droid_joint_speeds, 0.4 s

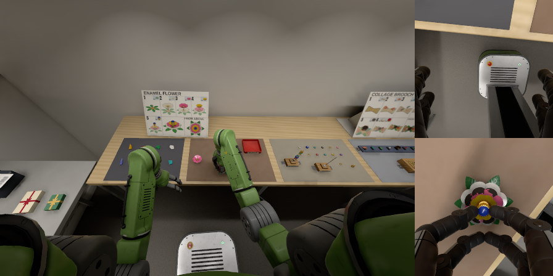R joints -14 -18 63 63 127 138 -64, 463 -101 42, 0 -1 -100, -90 -43 0, 11, tips 19 -14 146, 18 14 147, -18 7 144, -18 -6 144. L joints -3 -56 84 87 116 153 -151, 343 182 103, 0 0 -100, 0 -100 0, 126, tips 18 74 147, 18 -74 147, -18 -74 147, -18 74 147. Torso joints 763. Base. Camera 107 -4 743, 63 -4 -78, -6 -100 0

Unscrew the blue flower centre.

[0.06, -0.28, 0.39, -0.22, 0.14, -0.20, -2.09, 1.00, 0.000, 0.002, -0.001, 0.000, -0.006, -0.002, 0.000, -0.006, -0.002, 0.000, 0.006, -0.004, 0.00, 0.00, 0.00, 0.00, 0.00, 0.00, 0.00, 0.00, 0.000, 0.000, 0.000, 0.000, 0.000, 0.000, 0.000, 0.000, 0.000, 0.000, 0.000, 0.000, 0.000, 0.000, 0.000, 0.000]
